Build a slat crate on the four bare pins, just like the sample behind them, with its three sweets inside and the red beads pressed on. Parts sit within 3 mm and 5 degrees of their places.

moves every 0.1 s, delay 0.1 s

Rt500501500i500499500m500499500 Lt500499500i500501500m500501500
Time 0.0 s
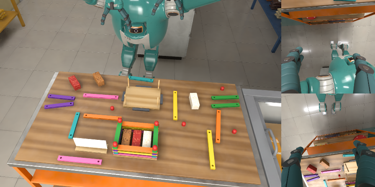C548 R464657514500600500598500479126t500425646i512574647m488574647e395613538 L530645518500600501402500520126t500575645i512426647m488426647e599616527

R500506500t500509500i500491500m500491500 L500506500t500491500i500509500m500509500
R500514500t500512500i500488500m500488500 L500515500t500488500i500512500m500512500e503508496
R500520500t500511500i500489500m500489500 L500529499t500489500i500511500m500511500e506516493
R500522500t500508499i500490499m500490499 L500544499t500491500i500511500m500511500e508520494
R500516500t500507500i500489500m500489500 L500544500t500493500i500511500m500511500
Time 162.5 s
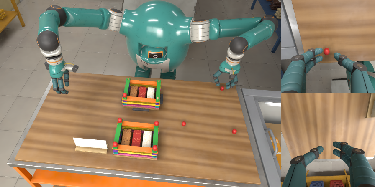C548 R416673414500600500491500400024t500479645i512520647m488520646e400631485 L600700447500600500402500520028t500523645i512478647m488478647e653648500

L501512499t500490501
L501514500t500495500i500506499
L500511500t500498499
L500506500t500494497i500506498m500506498
Lt500498500i500503500m500504500
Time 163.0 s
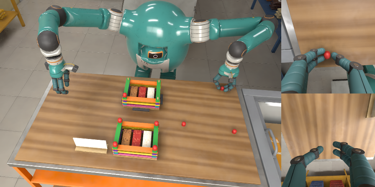C548 R416673414500600500491500400024t500479645i512520647m488520646e400631485 L601705446500600500402500520014t500515645i512485646m488484647e653648500

Lt500493498i500505499m500507498
Lt500486494i500510496m500513495
Lt500481490i500514494m500517493
Lt500486493i500511495m500513495
Lt500488495i500511496
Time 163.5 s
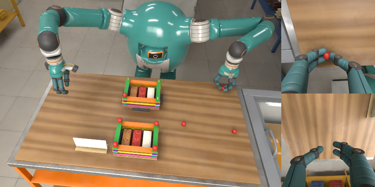C548 R416673414500600500491500400024t500479645i512520647m488520646e400631485 L601705446500600500402500520005t500510643i512488645m488486646e653648500

Lt500490496i500510496
Lm500512496
Lt500490496i500509497
L499500500t500491496i500508497m500510497
L497493500i500507497
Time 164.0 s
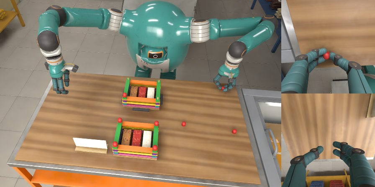C548 R416673414500600500491500400024t500479645i512520647m488520646e400631485 L600705446500600500402500520006t500511644i512488646m488486646e653648500

L491486500t500492497m500509497
L474481500t500493497i500506498m500508497
L456479500500499500500t500494497
L444480499500498500500t500494498i500505499m500507498
L439483499500497500500
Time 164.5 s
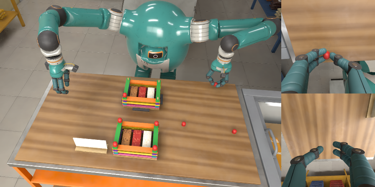C548 R416673414500600500491500400024t500479645i512520647m488520646e400631485 L583695446500600500402500519007t500511644i512488646m488487646e649641483

L438486499500497500500t500494498m500506498e463471438
L438487499500497501500t500495498i500504498e456469444
L438487499500497501500t500496498i500503498m500504498e450470450
L438488500500497501500t500497499i500502499m500504499e445473456
L440489500500497501500t500498499i500501499m500503499e443477463
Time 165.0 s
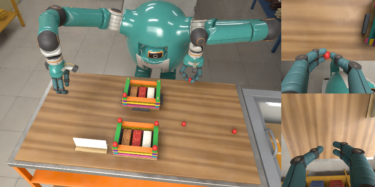C548 R416674414500600500491500400024t500479645i512520647m488520646e400631485 L549688446501600500401501513007t500512644i512488646m488486646e624625453

L442489500500497501500t500496498i500502499m500504498e443481470
L444490500500497501500e445483477
L449492500t500495498i500503499m500505498e449486484
L462495500t500493497i500505498m500507498
L475498500t500491496i500507497m500508497
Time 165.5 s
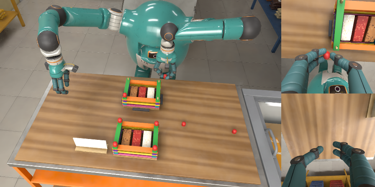C548 R416674414500600500491500400024t500479645i512520647m488520646e400631485 L522684446501600500400501509007t500512644i512488645m488487646e596617441

L488499499i500507498
Li500506498
L501500500m500508497
hold
hold
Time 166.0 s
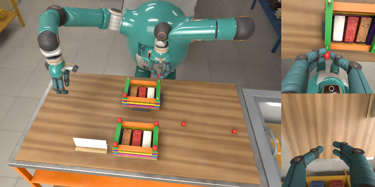C548 R416673414500600500491500400024t500479645i512520647m488520646e400631485 L519684446500600500400500510006t500511644i512489645m488487646e593617440

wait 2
L500500498
L500501496
L499503493501500499500
L499504491
L499505494
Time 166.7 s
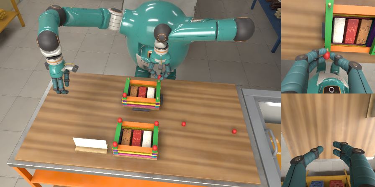C548 R416673414500600500491500400024t500479645i512520647m488520646e400631485 L518685443501600501400501510006t500511644i512489645m488487646e593618440

L499505498
L500505500
L500504500
hold
L500501500
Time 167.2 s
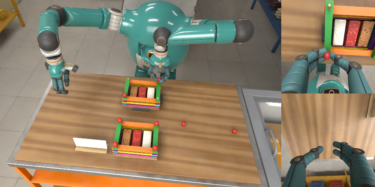C548 R416673414500600500491500400024t500479645i512520647m488520646e400631485 L518687442501600500400501510006t500511644i512489645m488487646e593619439

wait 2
Lt500494498i500504499m500505499
L500501500t500498499i500501499m500502499
L500502500t500501500i500499500m500499500
L500502500t500502500i500498500m500498500
L500502500t500503500i500497500m500497500
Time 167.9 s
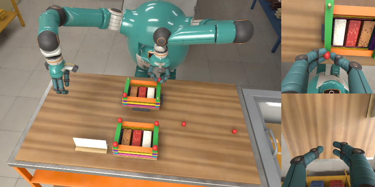C548 R416673414500600500491500400024t500479645i512520647m488520646e400631485 L518687442501600501400501510009t500513644i512488645m488486646e592619439

L500500500t500504500i500496500m500496500
L500495500
L501489500t500504500i500496500
L506486500t500504501i500497501m500498500
L511488499i500497501
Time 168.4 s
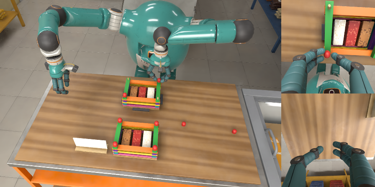C548 R416674414500600500491500400024t500479645i512520647m488520646e400631485 L519685442501600501400501510018t500518644i512483646m488482646e594618440

L515494498
L514501499499500501500e515500506
L509505499t500501500
L503507500500500500500i500499500
L501509500
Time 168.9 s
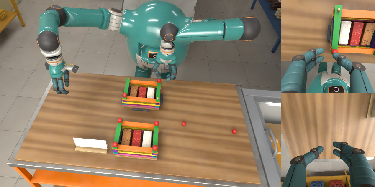C548 R416673415500600500491500400024t500479645i512520647m488520646e400631485 L524683442499600499400499510023t500521645i512481646m488480646e600618442

L501511500
L502512499t500501501
L503513499
L503513499t500502502
Lt500503503
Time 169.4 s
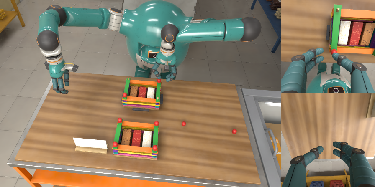C548 R416673415500600500491500400024t500479645i512520647m488520646e400631485 L524684442497600499401497510022t500519644i512480646m488480646e601619442

hold
Lt500504504
L503512499t500506504i500498500m500498500
L503505499t500507504
L506498497t500508504m500498500
L517492487t500507503
L530487476
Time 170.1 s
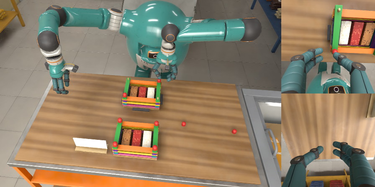C548 R416674414500600500491500400024t500479645i512520647m488520646e400631485 L526682441499600500400499510029t500525648i512478646m488479646e603619443

L541490468500501499500t500499498e533507513
L546497463500502499500t500497497
L547501461500502499500
L547502461500502499500t500498499
L548503461500503500500
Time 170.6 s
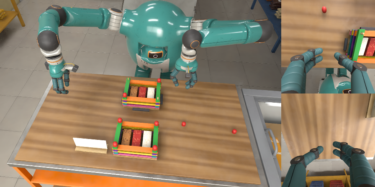C548 R416673414500600500491500400024t500479645i512520647m488520646e400631485 L549679422500600500401500512029t500524645i512478647m488478646e621626449

L548504461500503500500e520510512
L547505462499503499500
L546506462499503499500
L544508464500503500500
L543510465
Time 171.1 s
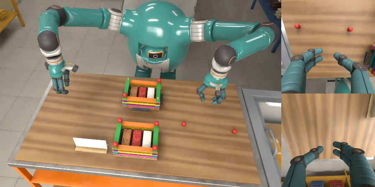C548 R416673414500600500491500400024t500479645i512520647m488520646e400631485 L575682401500600500402500518028t500523646i512478647m488478646e629632454

L541514466499502499500
L538518468499502499500
L532525473e499506496
L525529479
L515527487499501500500
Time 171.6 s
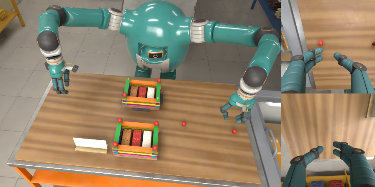C548 R416673414500600500491500400024t500479645i512520647m488520646e400631485 L595692385500600500402500520028t500523646i512478647m488478646e629636452

L506521495
L501511499
hold
hold
hold
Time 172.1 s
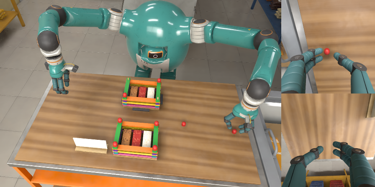C548 R416673414500600500491500400024t500479645i512520647m488520646e400631485 L598700383500600500402500521028t500523646i512478647m488478646e629638451

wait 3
L500507500t500495500i500505500m500504500
L501513500
L501515499t500495500m500504500
L500512499t500495500i500505500m500504500
L500507500t500495500i500505500m500504500
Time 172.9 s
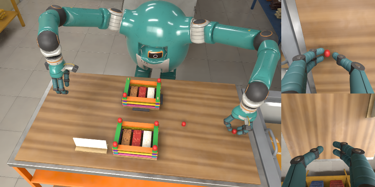C548 R416673414500600500491500400024t500479645i512520647m488520646e400631485 L598705382500600500402500521019t500518645i512483647m488482646e629640451

Lm500504500
Lt500496499m500502500
Lt500489496i500507498m500507498
Lt500486495i500509497m500509497
Lt500491497i500506498m500507498
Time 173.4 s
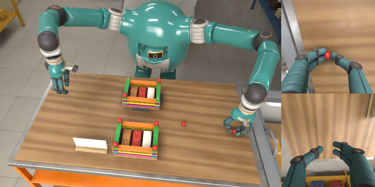C548 R416674414500600500491500400024t500479645i512520647m488520646e400631485 L598706382500600500402500521008t500512645i512488646m488486646e630640451

Lt500496499i500503499m500504499
Lt500499500i500501500m500502500
Lt500501500i500499500m500500501
hold
L499500500t500501500
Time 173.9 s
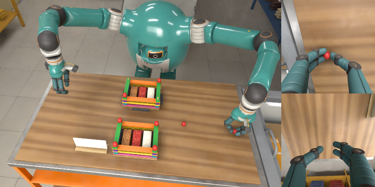C548 R416673414500600500491500400024t500479645i512520647m488520646e400631485 L598705382500600500402500521009t500513645i512488646m488486647e629640451

L498493501
L494485504t500497499i500502499m500503498
L479477512
L463475521
L452478528500499500500t500496499i500502500m500503499e493486499
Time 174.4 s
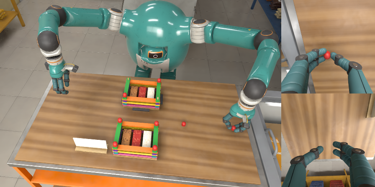C548 R416673414500600500491500400024t500479645i512520647m488520646e400631485 L592698386500600499402500521009t500514645i512488646m488487646e629637452

L448482530t500494498i500504499m500505499
L446486531501498500500
L446489531501498500500t500495498
L445490531500498500500t500497499i500502499m500503499
L445491532500498500500t500498499i500501500e477487488
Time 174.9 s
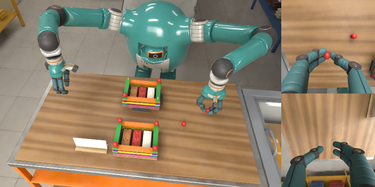C548 R416673414500600500491500400024t500479645i512520647m488520646e400631485 L563690402501600499402501518008t500513645i512489646m488487646e622631447

L445491532501498501500m500502499e471485487
L445492532501498501500t500499500i500501500
L445493531500498500500m500501500
L445493531500498500500i500501500
L446494531500498501500i500500499e458485490
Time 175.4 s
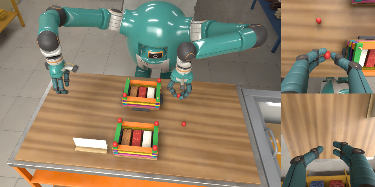C548 R416673414500600500491500400024t500479645i512520647m488520646e400631485 L533685419501600499401501515009t500514646i512488646m488486647e603624440

L447494530500498501500i500499500e455485493
L448494530500498501500t500499500e453487495
L448495530501498501500e451490497
L450496528501498500500e451491500
L451497528m500501499e451493503
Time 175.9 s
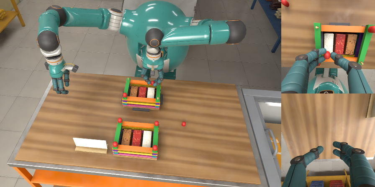C548 R416673414500600500491500400024t500479645i512520647m488520646e400631485 L504682436500600500401500511010t500514646i512487646m488486647e576617437

L453498527500499501500e452494506
L457500525
L468504518m500501500
L480506511
L491504505
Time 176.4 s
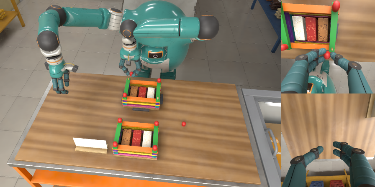C548 R416674414500600500491500400024t500479645i512520647m488520646e400631485 L483683448501600500400501509010t500514646i512487646m488486647e556616440

hold
hold
hold
hold
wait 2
L499501498
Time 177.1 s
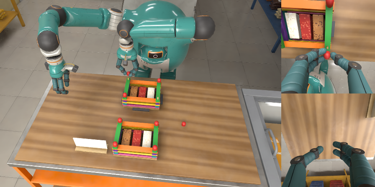C548 R416673414500600500491500400024t500479645i512520647m488520646e400631485 L481684449500600500400500509010t500514646i512487646m488486647e556616440

L499502496500500499500
L499503493501500498500
L499504492
L499505494
L499505497
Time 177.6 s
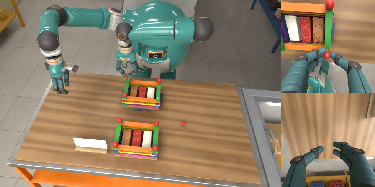C548 R416674414500600500491500400024t500479645i512520647m488520646e400631485 L481685446502600501400502509010t500514646i512487646m488486647e555618439

L500505500
L500504500
L500502500
L500501500
hold
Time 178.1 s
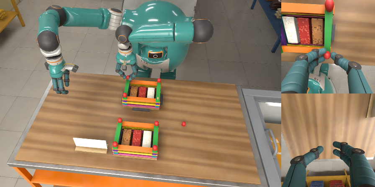C548 R416673414500600500491500400024t500479645i512520647m488520646e400631485 L481687446502600501400501509010t500514646i512487646m488486647e555619439

hold
L500501500m500501500
Lt500499500m500501500
L500502500t500502500i500498500m500498500
L500502500t500503500i500497500m500497500
Lt500505500i500495500m500495500
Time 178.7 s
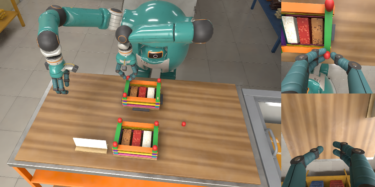C548 R416673414500600500491500400024t500479645i512520647m488520646e400631485 L481688446502600501400501509012t500514646i512486646m488485647e554619439

Lt500507500i500494500m500495500
L500495500m500497500
L501489500
L506486500t500501499
L512488499499500501500
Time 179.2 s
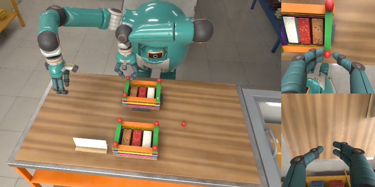C548 R416673414500600500491500400024t500479645i512520647m488520646e400631485 L481685446502600501400502509024t500522646i512480647m488480647e556618439

L515494498
L514501498499500501500
L508505499
L502507500
L500509500
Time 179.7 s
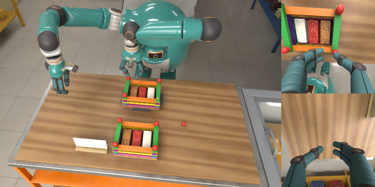C548 R416673414500600500491500400024t500479645i512520647m488520646e400631485 L487683445499600499400500509025t500522645i512480647m488480647e562617438

L501511500
L502513499t500500502
L502514499t500501502
Lt500501503
L503514499e496503499
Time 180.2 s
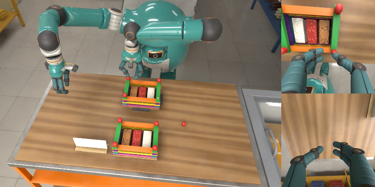C548 R416673415500600500491500400024t500479645i512520647m488520646e400631485 L486684445497600499400497509022t500519644i512480647m488480647e562617438

Lt500503503e497501500
hold
Lt500504503
L503513499t500507503i500498500m500498499
L503506499t500508504m500498500
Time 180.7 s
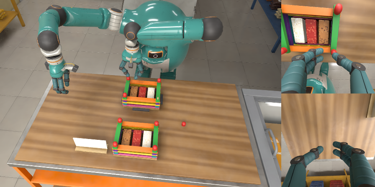C548 R416673415500600500491500400024t500479645i512520647m488520646e400631485 L486684445497600499400497509022t500519645i512480647m488480647e563617438

L505499497m500498500
L514491488t500507503
L525486476
L535489467500502499500t500499499
L541498461t500497498
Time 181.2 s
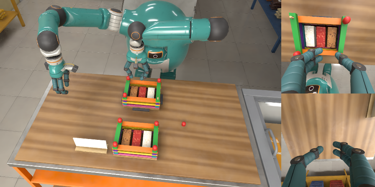C548 R416673414500600500491500400024t500479645i512520647m488520646e400631485 L497679436500600500401500510032t500527648i512478647m488478647e572617437

L544504459500503499500t500496498e540510496
L544506458500503500500t500498498e539509499
L544507459500503500500t500499499
L543506459500503500500
L543506459500503499500
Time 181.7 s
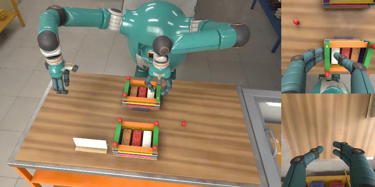C548 R416673414500600500491500400024t500479645i512520647m488520646e400631485 L521682414499600500401499516028t500523646i512478647m488478647e593623436

L543507459500503499500
L541512462500503500500
L537518465499503500500e517511501
L529527472
L520532480
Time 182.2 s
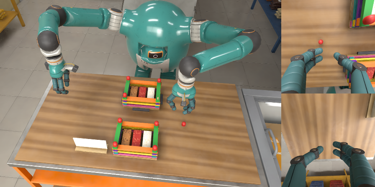C548 R416673414500600500491500400024t500479645i512520647m488520646e400631485 L541690394500600500402500521028t500523646i512478647m488478647e604631437

L511530489
L503521496
L500511500
hold
hold
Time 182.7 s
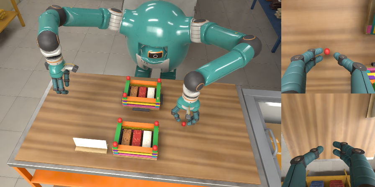C548 R416673414500600500491500400024t500479645i512520647m488520646e400631485 L544700392500600499402500521028t500523646i512478647m488478647e605635436

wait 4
L500507500t500495500i500505500m500505500
L500513500
L500515500t500495500i500505500m500505500
L500512500t500495500i500505500m500505500
L500507500t500499500i500501500m500501500
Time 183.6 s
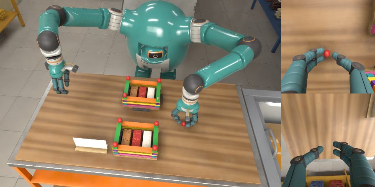C548 R416673414500600500491500400024t500479645i512520647m488520646e400631485 L544705392500600500402500521018t500518646i512483647m488483647e606637435

L500502500t500491497i500507498m500507498
Lt500481491i500514494m500515494
Lt500475487i500519491m500521491
Lt500483492i500513495m500516494
Lt500486494i500511496
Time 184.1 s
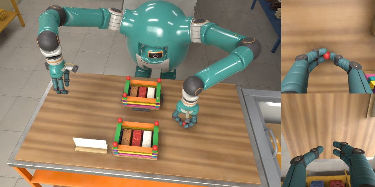C548 R416673414500600500491500400024t500479645i512520647m488520646e400631485 L545706392500600500402500521005t500510643i512489644m488486646e606637435

Lt500487494
Lt500488495i500510496
Lt500489495i500509497m500513495
Lt500490495i500507497m500512495
L500499500t500491496i500506498m500510496
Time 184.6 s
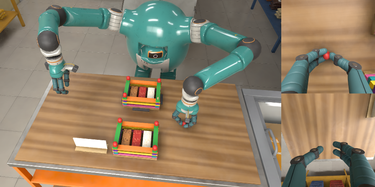C548 R416673414500600500491500400024t500479645i512520647m488520646e400631485 L544706392500600500402500521005t500511644i512490645m488486646e606637435

L499492501t500492497i500505498
L496482504t500493497
L485471514500498500500e493484503
L473465526501497500500t500493497i500504498e487479503
L463465534500495500500m500509497
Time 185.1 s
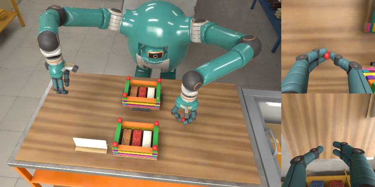C548 R416674414500600500491500400024t500479645i512520647m488520646e400631485 L540696396500600500402500519006t500511644i512490645m488487646e603631436

L459470538500494499500t500494498
L459475539500494500500
L462481536500495500500
L472492526
L483502516501499500500i500503499m500508497
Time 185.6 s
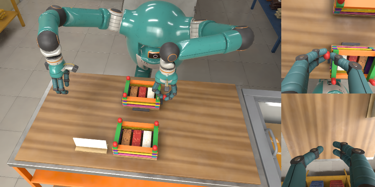C548 R416673414500600500491500400024t500479645i512520647m488520646e400631485 L519683415501600499400501510007t500512644i512490645m488487646e591623436

L493504507t500494497i500502499m500507497e495497500
hold
Li500502500
Li500503499m500508497
Lt500493497i500504499m500509497
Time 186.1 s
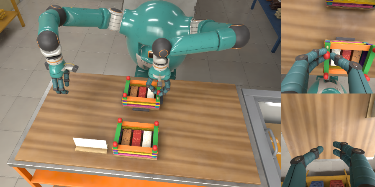C548 R416674414500600500491500400024t500479645i512520647m488520646e400631485 L516684418500600500400500509007t500512644i512489645m488487646e589623436

Lt500492497
hold
Lt500493497
hold
hold
L499501498t500494498i500503499m500508497
